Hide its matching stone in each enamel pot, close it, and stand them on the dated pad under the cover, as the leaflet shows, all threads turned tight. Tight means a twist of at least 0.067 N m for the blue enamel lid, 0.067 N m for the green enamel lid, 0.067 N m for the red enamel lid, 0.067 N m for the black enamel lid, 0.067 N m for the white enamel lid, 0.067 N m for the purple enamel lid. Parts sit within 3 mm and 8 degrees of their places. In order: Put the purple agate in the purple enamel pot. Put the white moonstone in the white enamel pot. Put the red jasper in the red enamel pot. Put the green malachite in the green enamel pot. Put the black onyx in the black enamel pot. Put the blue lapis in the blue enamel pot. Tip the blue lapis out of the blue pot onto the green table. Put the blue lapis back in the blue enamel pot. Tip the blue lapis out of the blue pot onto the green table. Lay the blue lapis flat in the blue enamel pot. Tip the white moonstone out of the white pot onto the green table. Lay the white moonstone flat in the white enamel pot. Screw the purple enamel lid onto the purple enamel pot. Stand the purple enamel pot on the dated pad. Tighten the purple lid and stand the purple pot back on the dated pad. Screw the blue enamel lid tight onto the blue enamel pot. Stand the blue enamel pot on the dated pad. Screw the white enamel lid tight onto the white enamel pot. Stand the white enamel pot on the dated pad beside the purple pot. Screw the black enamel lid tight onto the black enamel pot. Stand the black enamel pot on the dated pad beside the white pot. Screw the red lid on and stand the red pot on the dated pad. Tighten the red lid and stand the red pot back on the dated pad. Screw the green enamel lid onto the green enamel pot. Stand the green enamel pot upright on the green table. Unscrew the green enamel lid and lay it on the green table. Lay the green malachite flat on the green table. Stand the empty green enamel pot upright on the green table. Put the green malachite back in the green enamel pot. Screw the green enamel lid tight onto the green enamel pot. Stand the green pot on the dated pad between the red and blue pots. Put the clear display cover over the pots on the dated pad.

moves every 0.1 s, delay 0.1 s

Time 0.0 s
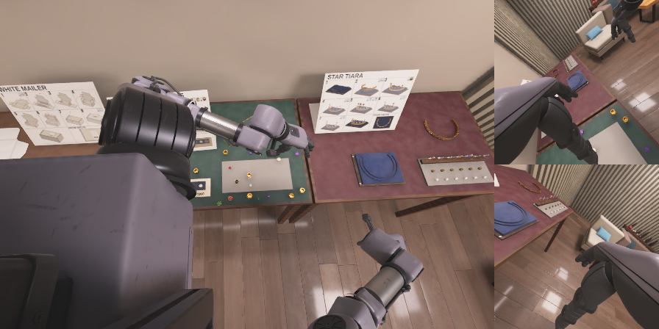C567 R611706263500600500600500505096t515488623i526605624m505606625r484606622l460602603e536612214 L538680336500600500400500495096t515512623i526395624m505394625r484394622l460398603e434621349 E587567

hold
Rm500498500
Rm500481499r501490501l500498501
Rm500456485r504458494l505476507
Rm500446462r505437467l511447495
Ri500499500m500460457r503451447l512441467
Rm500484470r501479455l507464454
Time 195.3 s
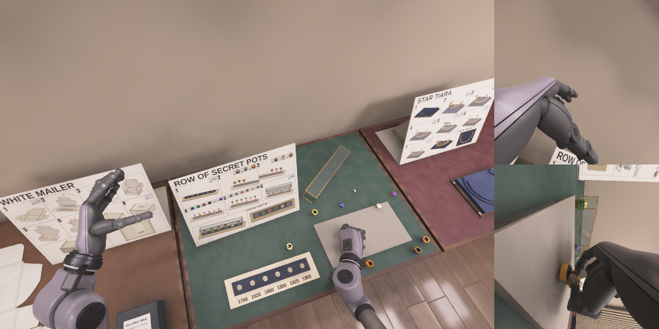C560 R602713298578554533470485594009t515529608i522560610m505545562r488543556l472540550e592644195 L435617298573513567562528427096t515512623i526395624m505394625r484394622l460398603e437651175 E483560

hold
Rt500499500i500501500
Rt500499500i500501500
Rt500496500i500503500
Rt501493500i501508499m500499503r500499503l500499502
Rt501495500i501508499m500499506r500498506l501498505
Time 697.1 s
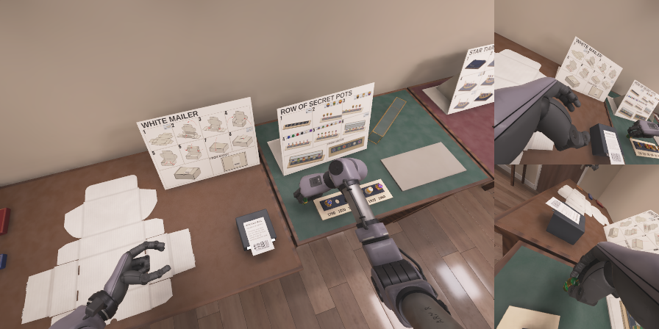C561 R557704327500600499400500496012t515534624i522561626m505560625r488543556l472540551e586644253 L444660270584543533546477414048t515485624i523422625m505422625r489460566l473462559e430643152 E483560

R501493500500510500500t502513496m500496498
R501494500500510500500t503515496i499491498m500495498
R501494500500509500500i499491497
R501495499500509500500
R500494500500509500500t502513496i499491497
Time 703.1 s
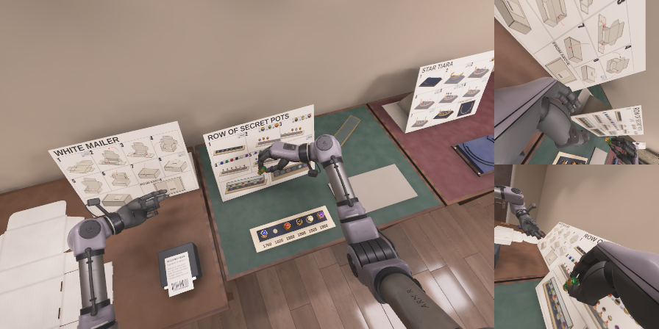C560 R510672350445582485421454540011t515534624i522561625m505560624r488543556l472540551e569640270 L429668323592496538518417447044t515483624i523423625m505423625r489460566l473462560e426646215 E483560

R461458512505492518500 L524469544486506481500
R463457510505493518500t503515495i499490497m500493497 L529465538488507484500
R466456510505493518500t503513496i499491497m500494498 L531463533489507486500
R470457508505494517500t502512496m500495498 L532463527490507488500
R472458507505495516500 L532464523490508490500
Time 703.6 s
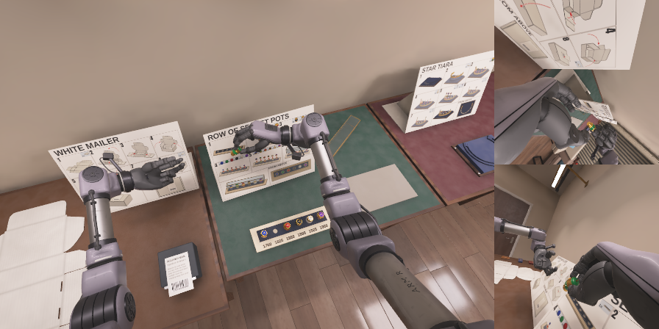C560 R489650356424562482436428524011t515534624i522561625m505560624r488543556l472540551e558630283 L442651344590472533483407468044t515483624i523423625m505423625r489460566l473462560e428630244 E483560

R475460505504496515500 L531466518492508492500
R478462504504496513500 L529469515493507493500
R481465503504496512500 L527471512494506494500
R485470502503497511500 L523475510494505495500
R491481501 L515484506
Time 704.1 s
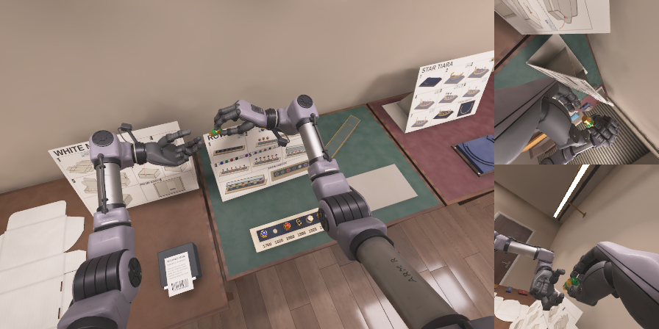C560 R476629358412543479454412513012t515534624i522561625m505560624r488543556l472540551e550621291 L457633354589463526466407484044t515483624i523423625m505423625r489460566l473462560e433617258 E483560

R497493500
R500499499500500501500 L500500499
R500500500
hold
hold
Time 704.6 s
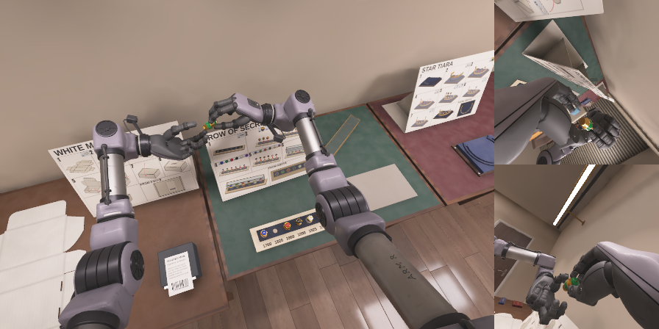C560 R474624358410537479460409511012t515534624i522561625m505560624r488543556l472540551e549619292 L461629355589462525463408488044t515483624i523423625m505423625r489460566l473462560e435614260 E483560

hold
hold
hold
R499500499 L499500500
hold
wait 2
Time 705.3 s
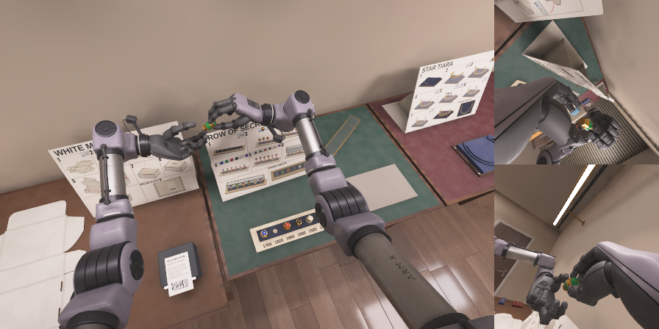C560 R474624358410537479460409512012t515534624i522561625m505560624r488543556l472540551e549619292 L461629355589462525464408488044t515483624i523423625m505423625r489460566l473462560e435614260 E483560

R500500501494503498500 L500500500505498501500
R500500501487506496500 L500500500510496502500
R501500499481510494500 L501501499515493504500
R500500499476512493500t501513496 L501501499518491505500
R500500500471514492500t501516495i499490497m500494497 L500501499522489506500
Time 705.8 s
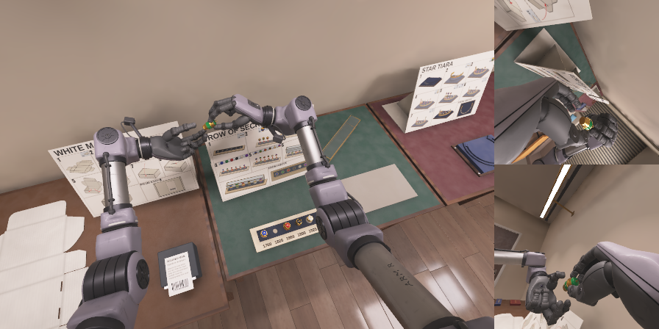C560 R474624358410539480456416533012t515534624i522561625m505560624r488543556l472540551e550626287 L461629355589462525469409471044t515483624i523423625m505423625r489460566l473462560e436619257 E483560

R500500500468516491500t502518494i499489496m500493497 L500501500525488506500
R500499500465518490500 L500500500527487506500
R500498500462520490500 L501500500529486507500
R499498500460521489500 L501501499531485508500
R499498500459521488500 L501501499531485508500
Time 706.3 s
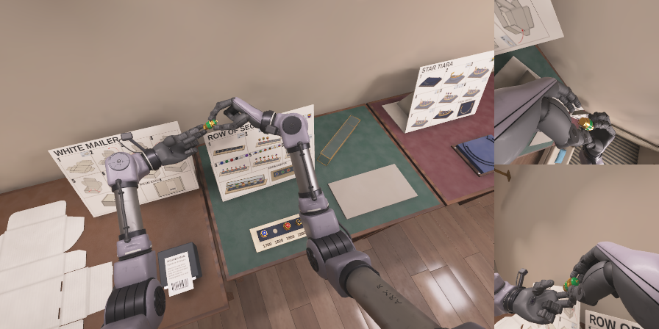C560 R474624358412543481466467588011t514534624i522561625m505560624r488543556l472540551e543638271 L461629355588460526493435425044t515483624i523423625m505423625r489460566l473462560e443634244 E483560

R499498501457521488500 L500501500532484508500
R499499501459520488500 L500500500531484508500
R499499502460520488500 L500501500530485508500
R499499501460519488500 L501501500529486508500
R499499501462518488500 L500502500528486507500
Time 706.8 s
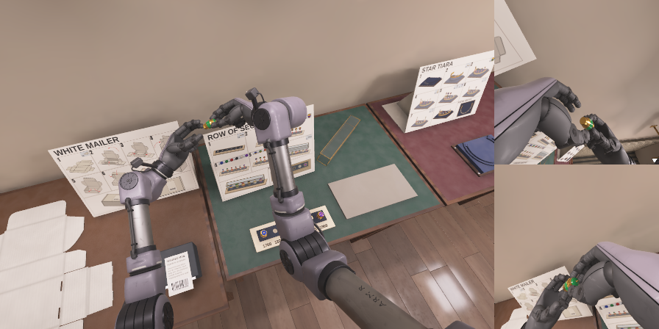C560 R474623359413546481497534594011t514534624i522561625m505560625r488543556l472540551e529633272 L461629355587459528521480404044t515483624i523423625m505423625r489460566l473462560e446639239 E483560

R499499501464517489500 L501501500527487507500
R499500501468515490500 L500501500524489507500
R499500501472512491500 L500500500521490506500
R500499500478509493500 L500500500517492504500
R501499500483507495500t503517495 L500500500513494503500
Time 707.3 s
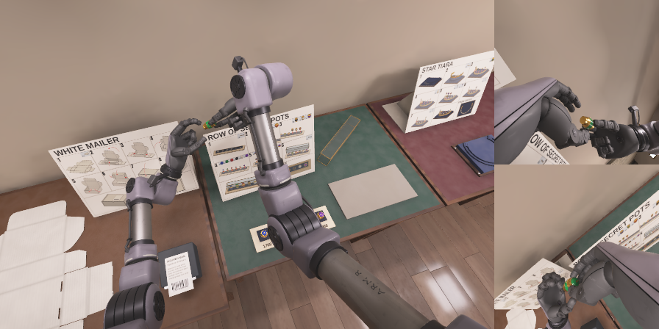C560 R474623359415548477527577558011t514534624i522561625m505560625r488543556l472540551e522619282 L461630355586457528540523412045t515483624i523423625m505423625r489460566l473462560e442634243 E483560

R500500500490504497500 L500500500508497502500
Rt503511497i499493498m500496498
hold
Rt502510497
Rt501509497m500497498
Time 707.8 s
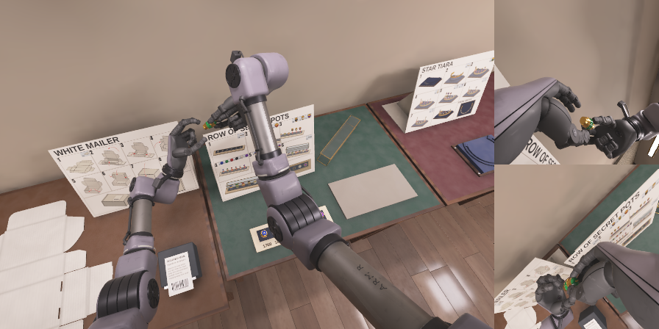C560 R474623359416548475533582546012t516534624i522561625m505560624r488543556l472540551e521614285 L461630355586456527543532416045t515483624i523423625m505423625r489460566l473462560e439629249 E483560

hold
Rm500497499
Rt501511497m500496499
Rt501512496i499492497
hold
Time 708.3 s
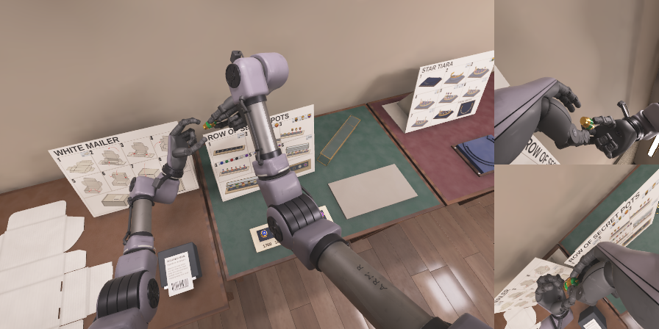C560 R474623359416548475533582547012t515534624i522561625m505560625r488543556l472540551e521614285 L461630355586456527543532416045t515483624i523423625m505423625r489460566l473462560e439629249 E483560

R501500500500501500500m500496498 L501499500t500498500i500501500m500502500
R501500500500501501500 L505497501500499500500t500494500i500505500m500505500
R501501499500502502500 L509495502t500491500i499508500m500509500
R501501499500502502500 L512494503t500489500i499510500m500510500
Rt502513496i499491497m500495497 L512495503t500489500i499510500m500511500
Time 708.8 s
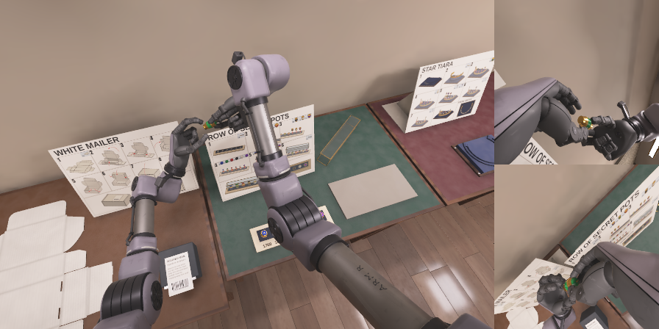C560 R474623359414546477532583546012t515534624i522561625m505560624r488543556l472540551e522616285 L464628355586456528544533416027t515474625i522431625m505432626r489460566l473462560e442631248 E483560

L509496503t500496500i500504500m500505500
R501500501500500501500 L507496503t500496500i500505500m500505500
Rt502514496m500494498 L504497502t500497499i500502500m500502499
R500500500501500500500 L503498502499500500500t501486496i499506498m500507497r500500498l500500498
R499500499502499500500t502515495i499490497 Lt503476490i499511496m500511494r500500497
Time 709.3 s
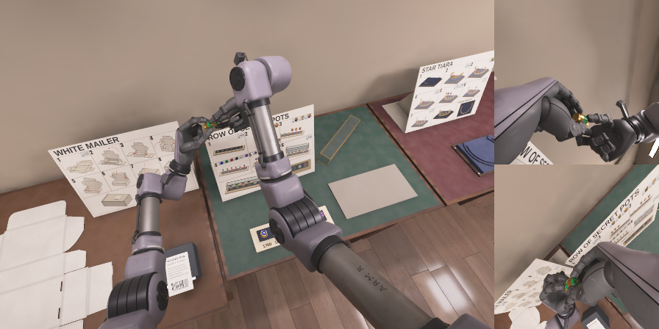C560 R474623359414545477532583546012t515534624i522561625m505560624r488543556l472540551e522616285 L467627357586456528544532416016t515469625i522438625m505438625r489460566l473462560e444631248 E483560

L500499500498501500500t503474489i499512495m500512494r500500497l500500497
R499500499501499501500t501517494i499489496m500493497 Lt503475490i499512496m500512495r500500497
R499500500501499501500t501518494i499488496 L501499500498501500500i499512496m500513495r500500497l500500498
R499501500502499501500i499487496 Li499512496r500500497l500500498
R499501499502499500500i499488496 L501500500498501499500t504477491r500500497l500500498
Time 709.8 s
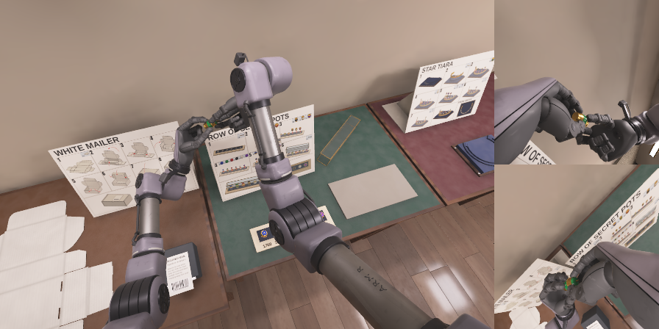C560 R474623359414545477531582548011t516534624i522561625m505560624r488543556l472540551e522617284 L467626357586457528543530415012t514466623i522439625m505439625r489460561l473462556e444632247 E483560

R499501499503498501500t500517494 L501500500497501499500t504479492i499511496m500512494r500499497l500500498
R499501499505497501500t500516494 L501500500496502499500t504480493i499510497m500512495r500499497l500499498
R499501499508496502500 L502500500495503498500t503481493i499509497m500511495l500499498
R499500500510496503500t500515495i499489496m500494497 L501500500493503498500t503482493i499508497r500499498l500499498
R499500499510495503500 L501500500492504498500t503482494m500510496l500499498
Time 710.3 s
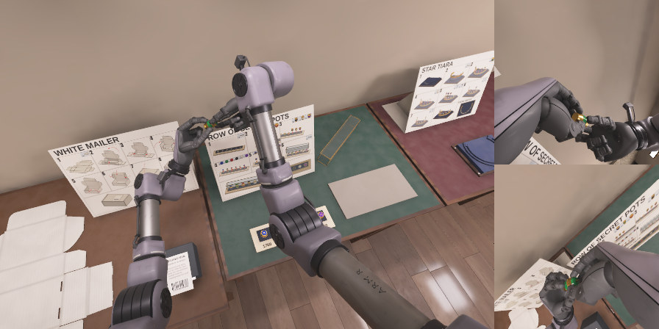C560 R474623359414546478527578557011t516534624i522561625m505560624r488543556l472540551e523619283 L467626357586457528540523412012t514466624i522440625m505439625r488459557l473461553e445634245 E483560

R499500499510495503500t500515495 L502500500493503498500i499507498r500499499
R498500500509495503500 L501500501494503498500t504482494i499508498m500511495l500499499
R498500500507496503500t500516494i499488496m500493497 L501500500495502498500
R498500499505498502500
L501500500t505483494i499507497
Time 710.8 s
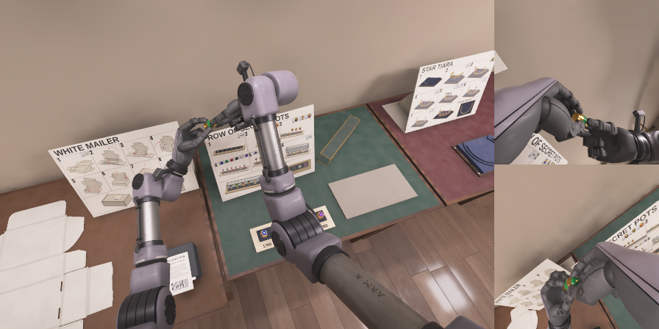C560 R474623359413545478519570569011t516534624i522561625m505560624r488543556l472540551e524623280 L467626357586457528537513408011t513465623i522440625m505438625r488457556l472460551e447636242 E483560

Rt500517494 Lt505485495i500506498m500511495
Rt500518494i499487496m500492497
hold
Ri499487495
Rt499517494 L502500501499501500500
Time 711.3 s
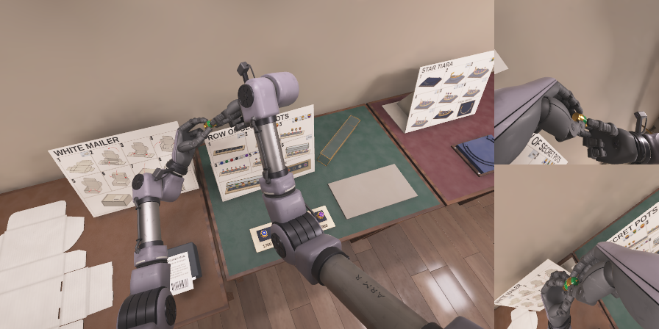C560 R474623359413545479519569570011t516535624i522562626m505560625r488543556l472540551e524623279 L467626356586457528537513408012t514466624i522440625m505438625r488457556l472460551e447636242 E483560

Rt499516495i499488496m500493497
Rt499515495m500494497
L501500500
R498500500503498501500 L502500500497501499500
R498500500506497502500t499514495i499489496 L502500500495502499500
